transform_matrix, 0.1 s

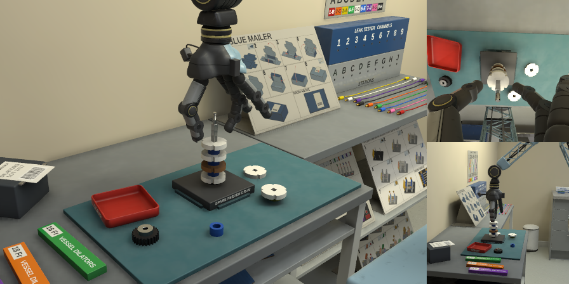R 638 39 161, -1 1 -100, -1 -100 -1, 61, tips 0 -44 176, 30 123 158, 0 41 178, -30 125 157. Camera -60 639 505, 70 -60 -38, -65 -76 2
matrix: 1.000 -0.007 -0.006 0.638 -0.007 -1.000 0.005 0.039 -0.007 -0.005 -1.000 0.161; gripper: 0.061; thumb: 0.000 -0.044 0.176; index: 0.030 0.123 0.158; middle: 0.000 0.041 0.178; ring: -0.030 0.125 0.157

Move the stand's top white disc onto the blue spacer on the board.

matrix: 1.000 -0.008 0.001 0.637 -0.008 -1.000 0.003 0.039 0.001 -0.003 -1.000 0.141; gripper: 0.062; index: 0.030 0.124 0.157; ring: -0.030 0.125 0.156
